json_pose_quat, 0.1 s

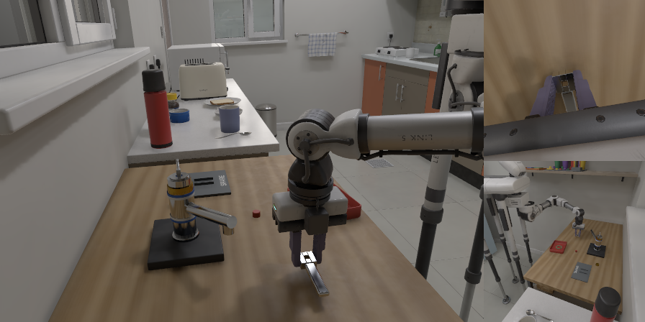R 692 18 33, -2 -7 -100, -96 29 0, 27. Base. Camera 1010 450 413, -40 -85 -35, -89 44 -5
{"arm": {"position": [0.692, 0.018, 0.033], "rotation": [0.028, 0.594, -0.804, 0.022], "gripper": 0.027}, "base": [0.000, 0.000, 0.000]}

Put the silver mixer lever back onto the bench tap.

{"arm": {"position": [0.706, 0.000, 0.069], "rotation": [0.026, 0.594, -0.804, 0.018], "gripper": 0.000}}
